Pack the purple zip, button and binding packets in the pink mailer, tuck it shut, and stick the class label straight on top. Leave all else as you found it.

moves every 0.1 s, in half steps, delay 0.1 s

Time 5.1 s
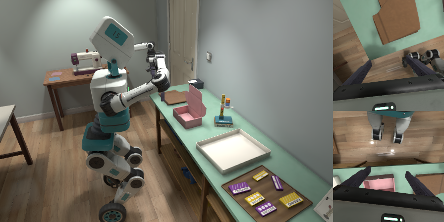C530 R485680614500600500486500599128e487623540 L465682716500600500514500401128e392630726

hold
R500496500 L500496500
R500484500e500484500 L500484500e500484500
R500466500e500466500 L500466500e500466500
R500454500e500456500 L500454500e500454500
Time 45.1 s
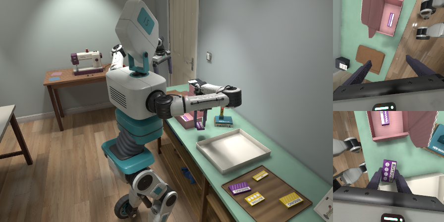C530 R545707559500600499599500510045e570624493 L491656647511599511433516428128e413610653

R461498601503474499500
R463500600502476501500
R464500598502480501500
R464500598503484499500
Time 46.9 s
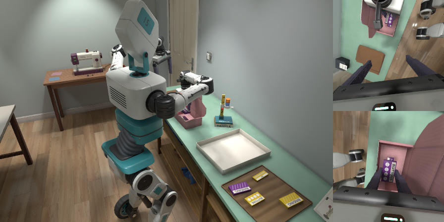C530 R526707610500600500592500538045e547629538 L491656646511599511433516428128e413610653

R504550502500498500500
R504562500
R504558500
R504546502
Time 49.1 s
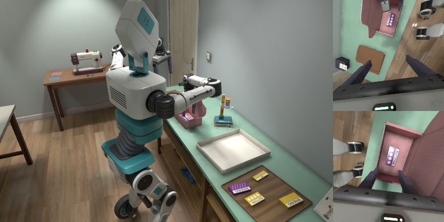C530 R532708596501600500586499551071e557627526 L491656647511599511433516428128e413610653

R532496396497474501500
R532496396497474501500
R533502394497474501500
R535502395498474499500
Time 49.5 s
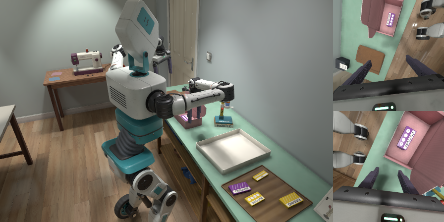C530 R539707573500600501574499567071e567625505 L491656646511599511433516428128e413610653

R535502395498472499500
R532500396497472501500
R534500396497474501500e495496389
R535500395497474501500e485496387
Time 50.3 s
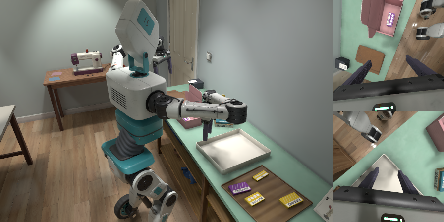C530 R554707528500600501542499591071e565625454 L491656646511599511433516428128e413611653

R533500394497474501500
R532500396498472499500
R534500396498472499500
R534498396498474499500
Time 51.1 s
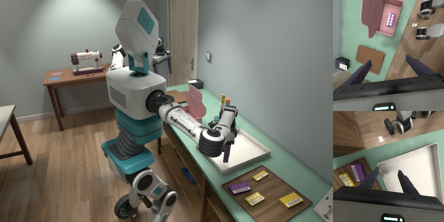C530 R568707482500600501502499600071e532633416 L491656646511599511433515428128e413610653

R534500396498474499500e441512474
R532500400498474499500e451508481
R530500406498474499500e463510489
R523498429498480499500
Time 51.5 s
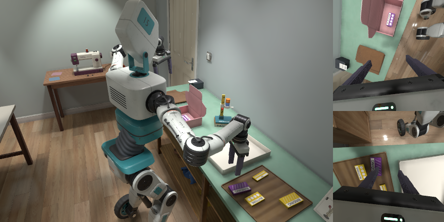C530 R576707459500600501483499599071e518636410 L491656646511599511433515428128e413611653

R515500454498488499500
R509500477498494499500
hold
hold
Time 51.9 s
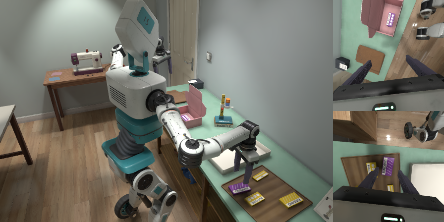C530 R579706448500600501472499596071e515637409 L491656646511599511433516428128e413610653

hold
hold
hold
hold
R500510500
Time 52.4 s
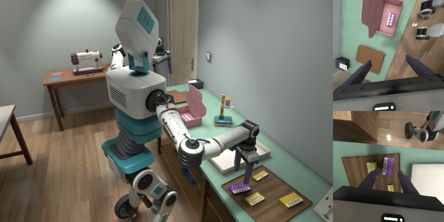C530 R579706448500600500472500596071e515637409 L491656646511599511433516428128e413610653

R500524500
R503542499
R503554499500500500496
R503558499e510500503
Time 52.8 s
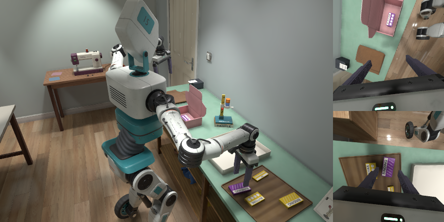C530 R579712448500600500472500596071e515636409 L491656646511599511433516428128e413610653

R503556499e510502503
R503544499e511506505
R500532500
R499520502500500500496
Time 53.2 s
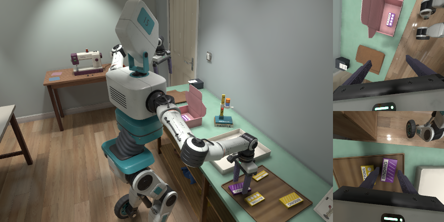C530 R580723447500600500472500596067e518636410 L491656646511599511433516428128e413610653

R500512500
hold
R500502500
R500500500500500500496
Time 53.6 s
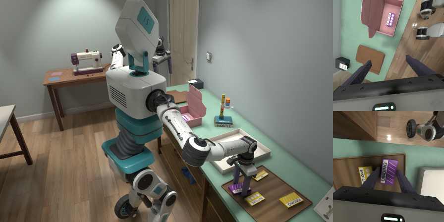C530 R580726448500600500472500596063e519636410 L491656646511599511433516428128e413610653

hold
R500500500500500500496
hold
R500500500500500500496
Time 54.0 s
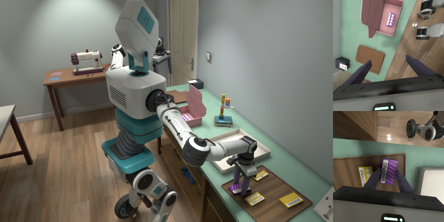C530 R580727448500600500473500596055e519636410 L491656646511599511433516428128e413610653

hold
R500500500500500500496
hold
R500500500500500500496
hold
R500500500501500498505
hold
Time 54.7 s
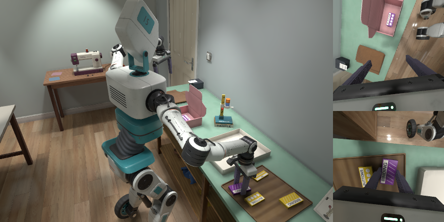C530 R580727448500600500473500596051e519636410 L491656646511599511433516428128e413610653

R500500500500500500500
R500498500
R500490500
R500478500
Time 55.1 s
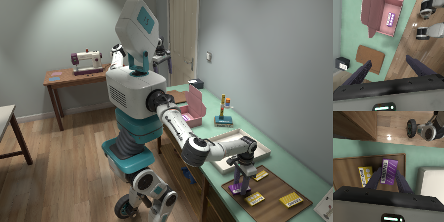C530 R580726448500600500472500596051e519636410 L491656646511599511433516428128e413610653

R499456502500504500500
R497438505500510500500
R491432518500518500500e492508498
R488438534499524502500
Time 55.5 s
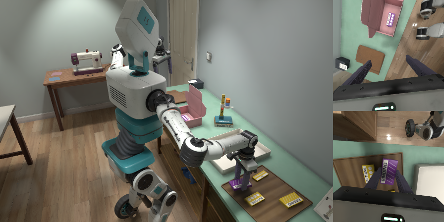C530 R580717448501600500476500597051e517636409 L491656646511599511433516428128e413610653

R481456558499526502500
R474476578500526500500
R468490591502526501500
R466496599502526501500e547498518
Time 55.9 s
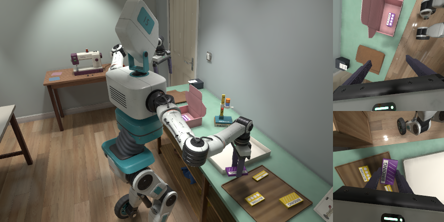C530 R576707460500600499495501600051e520636410 L491656646511599511433516428128e413610653

R464500603502526501500
R464500603502528501500
R464500603502528501500
R464500603502528501500
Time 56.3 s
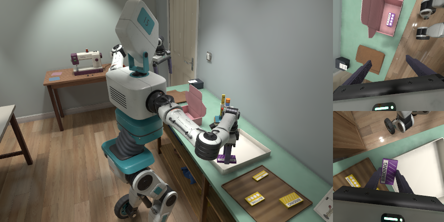C530 R568707482500600499515501599051e533633416 L491656646511599511433516428128e413610653

R464500603502528501500
R465500601502528501500
R464500603502528501500
R466498604502528501500e571476598
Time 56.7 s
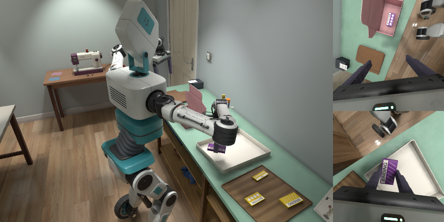C530 R560707504500600499535501594051e551629431 L491656646511599511433516428128e413610653

R469500603502528501500e563476605
R469500603503528499500e551480611
R466500604503526499500
R469498603500526500500
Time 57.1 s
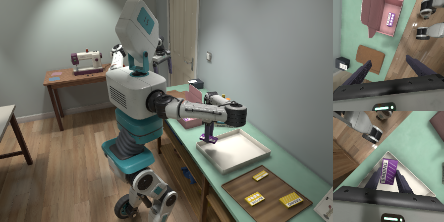C530 R553707527500600499554501584051e565624455 L491656646511599511433516428128e413610653

R469498603502528501500
R468500604503528499500
R468500604503526499500
R469498603502526501500
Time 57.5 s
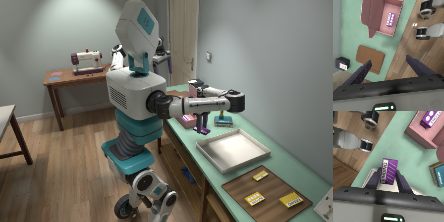C530 R546707550500600499570501572051e570623481 L491656646511599511433516428128e413611653

R469500603502528501500e486500604
R469500603503528499500e477500604
R469500603503526499500e470504601
R469500603502526501500e464508594
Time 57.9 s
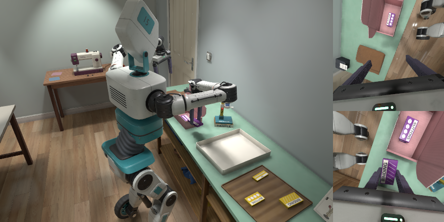C530 R540707569500600499582501558051e567624505 L491656646511599511433516428128e413610653

R469498603503522499500
R468500600503516499500
R471500597503510499500
R476500588
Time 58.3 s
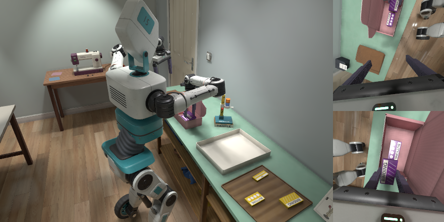C530 R531707595499600499591501541051e557626526 L491656647511599511433516428128e413610653

R482500567
R488500543
R495498520
R500498504
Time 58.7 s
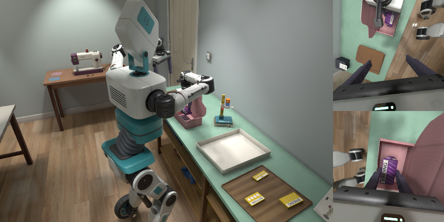C530 R527707609500600500592501539051e547628538 L491656647511599511433516428128e413610653

hold
R503500499
hold
hold
R504510502
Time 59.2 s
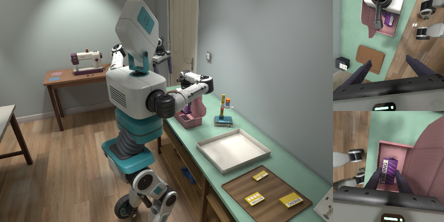C530 R526707610500600500592500539051e547628539 L491656646511599511433516428128e413610653

R507522503499500497500
R507540503
R505552503501500498500
R504550502
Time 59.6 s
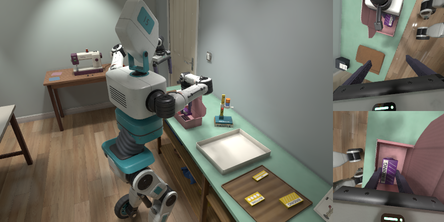C530 R527712611501600500592499539051e546630539 L491656647511599511433516428128e413610653

R499538502
R500524500
R500514500501500498510
R500506500500500500509
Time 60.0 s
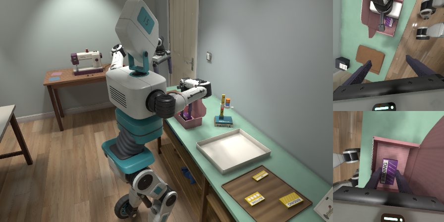C530 R528721611501600500592499539051e545635540 L491656647511599511433516428128e413610653

R500502500500500500500
hold
hold
hold
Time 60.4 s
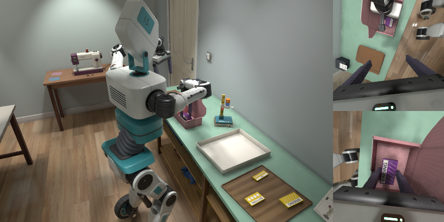C530 R528721611501600501592498539056e545636540 L491656646511599511433516428128e413610653

hold
hold
R500486500
R501468498
R503446493
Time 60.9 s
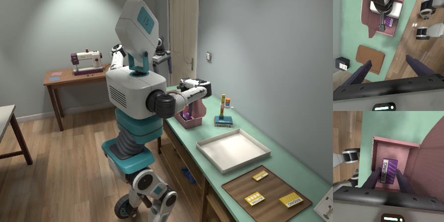C530 R528720611502600500592498539060e545635540 L491656647511599511433516428128e413610653

R509432482500498500500
R518434462501494498500
R526444441502490496464
R534456425502486496500
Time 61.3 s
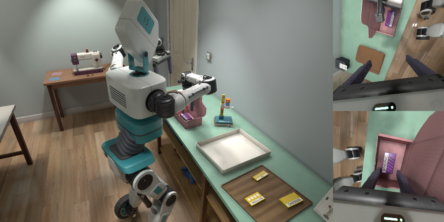C530 R530707607503600501591497541060e550627535 L491656647511599511433516428128e413610653

R540464415502486496500
R542468412501486498500
R540468411501486498500
R540468411502486496500e532470405
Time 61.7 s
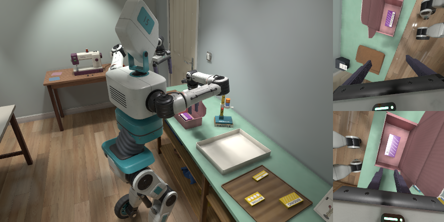C530 R539698587505600505585493551030e562620517 L491656646511599511433516428128e413610653

R542468412500486496500e525476406
R541466413500486496500e521486401
R542466412502484496500e513488398
R540468411502484496500e505490396
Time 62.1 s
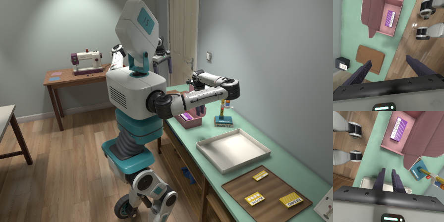C530 R548690568508599508579489560024e568615495 L491656647511599511433516428128e413610653

R540468412500486496500e498494397
R540470417500488496500e491496398
R537472422502488496500
R526478441501490498500
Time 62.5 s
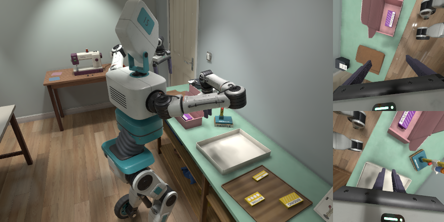C530 R557683549510599511572485568024e568614471 L491656647511599511433515428128e413610653

R515486463498494499500
R510494483
R504498495
hold
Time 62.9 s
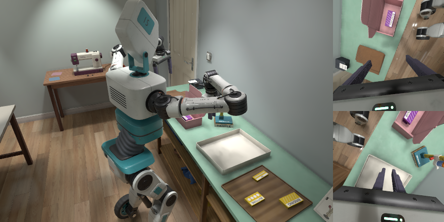C530 R560680542511599511569485571024e566615460 L491656647511599511433516428128e413610653

hold
B500500502
B499500508
B497500516
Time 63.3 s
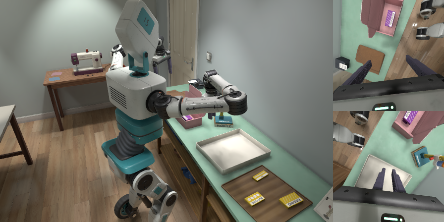C530 R560680542511599511569485571024e566615460 L490656647511599511433516427128e413610653

B495500525
L497500501 B493500534
R499500502 B492500542
B491499549
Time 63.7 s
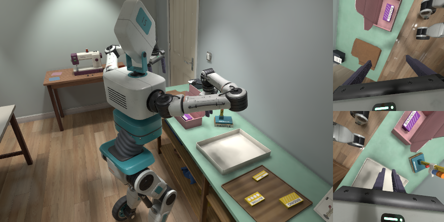C530 R556680550510599512562485577024e568615468 L477656649510599512440516422128e402610649

B490499556
L498500499 B489499562
B488500567
B487499572
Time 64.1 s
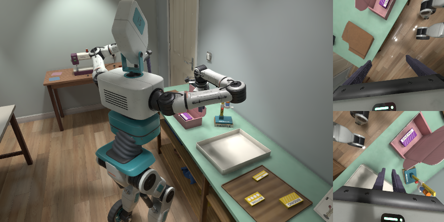C530 R546681566507599513548485587024e573615487 L451656649507599514454516412128e378611637

B486499576
R500500500 B486499578
B485499580
B485499581
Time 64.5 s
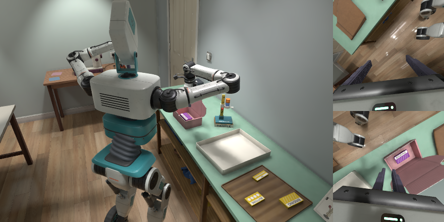C530 R531680582505599514529485594024e573615512 L422656644505599515473516405128e349611614

R498500499502498501500 B485499581
B486499580
B486499578
B486499575
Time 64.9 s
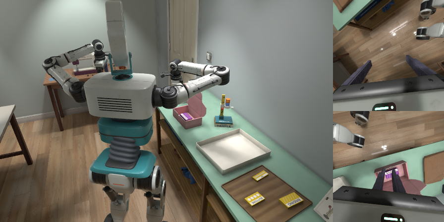C530 R506681598500599515501485599024e567615539 L384656627500599516500516401128e325611583

B487499571
B488499567
R502500501 B489499561
B490500555
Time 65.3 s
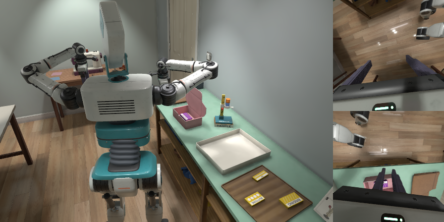C530 R485681605497599515480485597024e557615561 L359656608497599515521516404128e311611551

B491500548
B493500541
R502500501 L502500501 B494499532
B496500524
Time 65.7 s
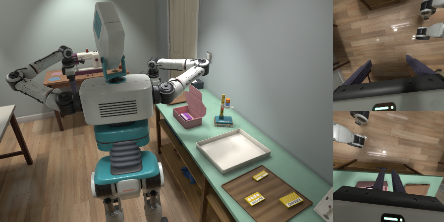C530 R470680608495599515467484593024e547615575 L345656592495599515535516408128e305611527

R503500499500502500500 B497500516
L501500503
B503500501
B510500500
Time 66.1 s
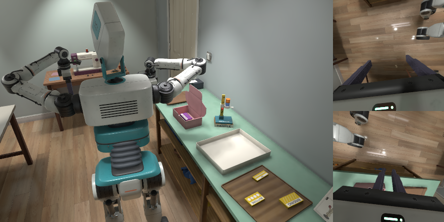C530 R466680608494599514464485592024e543615579 L342656588494599515538516409128e304611519

B519500500
B528500500
B536500499
B543500499
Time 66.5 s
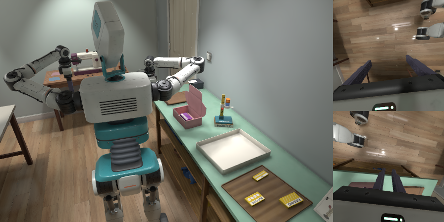C530 R464680617494599515464484592024e541615586 L340656597494599515538516409128e302610527

B549500499
B555500500
B560500500
B564500499
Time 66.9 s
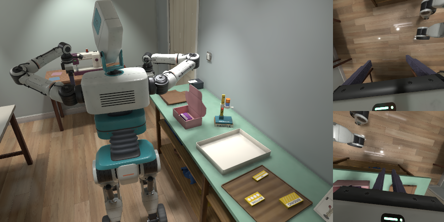C530 R459680639494599515464484592024e537615607 L335656619494599515538516409128e298610548

B567500499
B568500499
B569500499
B569500499
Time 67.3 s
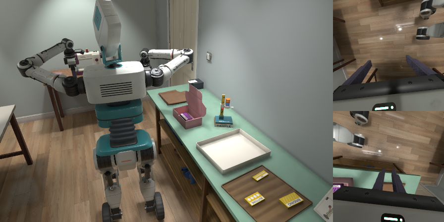C530 R453680668494599514464485592024e530615635 L329656648494599514538516409128e291610576

B568500499
B565500499
B562500499
B557500499
